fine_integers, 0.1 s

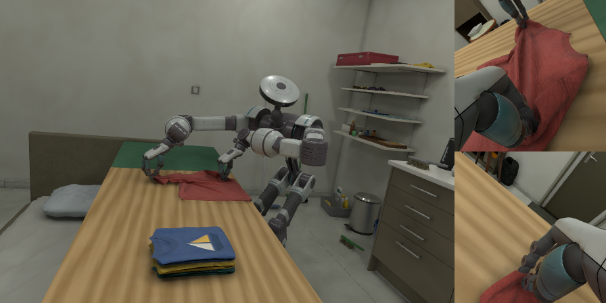R 903 -213 35, 1 0 -100, 90 -43 1, 0, tips 23 51 152, 36 65 154, 6 64 152. L 553 -34 24, -4 1 -100, -98 20 4, 0, tips 17 -61 148, 30 -56 152, 4 -65 155. Base. Camera 1806 1047 551, -74 -64 -22, -67 73 11
90306,-21334,3530,26575,16721,114,0,2278,5052,15178,3635,6544,15423,631,6387,15244,55328,-3407,2375,19764,-24162,-527,0,1667,-6100,14833,2957,-5584,15222,448,-6529,15549,0,0,0

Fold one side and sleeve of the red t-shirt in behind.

92127,-21925,3483,26549,16698,153,0,2570,8048,13776,2861,4569,14434,664,5635,14871,55312,-3337,2231,19758,-24123,-528,0,2473,-8108,13857,2935,-4026,14400,676,-5087,14832,5,10,-2
